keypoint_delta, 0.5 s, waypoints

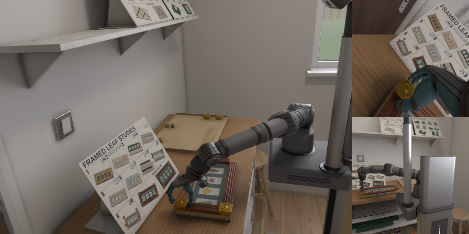R -29 645 841, 0 100 0, -97 0 26, 52, tips 13 7 104, 17 72 106, 3 72 106. Base. Camera 702, -3 36 93, 100 7 0

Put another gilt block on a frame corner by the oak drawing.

R508471525504501500495500501t500498500i500501500m500501500 B501501500
